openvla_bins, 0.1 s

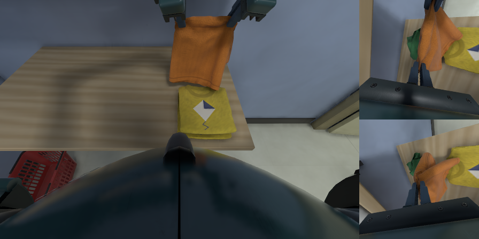R 142 -272 379, -17 0 99, 1 100 0, 7. L 5 -270 377, 19 1 98, -1 100 0, 6. Base. Head 0 55. Camera 1183, 0 -57 -82

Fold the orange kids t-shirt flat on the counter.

130 128 133 129 128 128 14 129 128 133 128 128 128 13 128 128 128 128 128
